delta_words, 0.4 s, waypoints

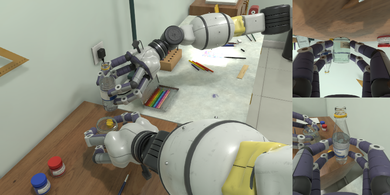R -173 541 828, -76 37 -54, -62 -13 78, 52, tips 29 -39 234, 29 39 234, -29 40 234, -29 -40 234. L -157 580 627, -53 45 72, -80 0 -60, 60, tips 29 43 234, 29 -42 234, -29 -43 234, -29 44 234. Camera 653, -3 57 82, 100 6 0

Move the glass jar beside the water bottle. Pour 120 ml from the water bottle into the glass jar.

R right 6 up 7 near 16 tipaway 14 ccw 4 tipleft 5 close 15t500506499i500491498m500491498r500509498 L right 45 down 14 away 13 tipaway 0 close 15t500494499i500508498m500509498r500490498
